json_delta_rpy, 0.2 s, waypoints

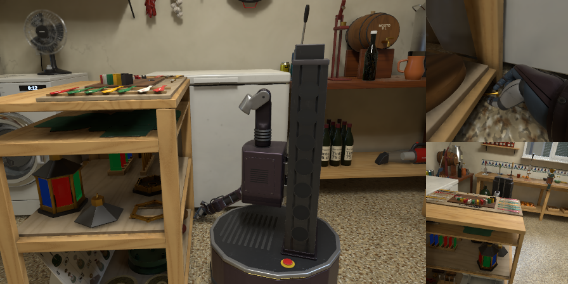R 507 -393 18, 61 28 -74, 42 -91 0, 10, tips 13 24 105, 13 55 106, 5 37 62, -8 34 55, -18 33 50. Base. Camera -140 1135 944, 31 -91 -27, -95 -32 -2

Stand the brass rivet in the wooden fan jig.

{"arm": {"position": {"x": 1.3, "y": 0.9, "z": -2.7}, "thumb": {"thumb_x": 0.2, "thumb_y": 0.0, "thumb_z": 0.0}, "index": {"index_x": -0.2, "index_y": 0.1, "index_z": 0.0}, "middle": {"middle_x": 0.0, "middle_y": -0.1, "middle_z": 0.3}, "little": {"little_x": 0.3, "little_y": 0.0, "little_z": -0.8}}, "base": {"forward": -0.2, "left": -0.1, "turn_left": 0.0}}
